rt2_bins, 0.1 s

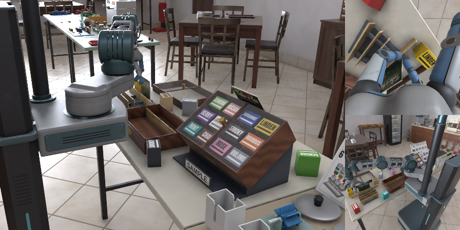R 414 607 93, 0 0 -100, 100 1 0, 12, tips 0 -16 158, 126 0 136, 0 16 158, -128 0 134. Base. Camera -165 -1065 594, 40 84 -37, 90 -43 1

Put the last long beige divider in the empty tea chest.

0 128 128 128 128 128 128 235 128 128 128 128 128 128 128 128 128 128 128 128 128 128 128
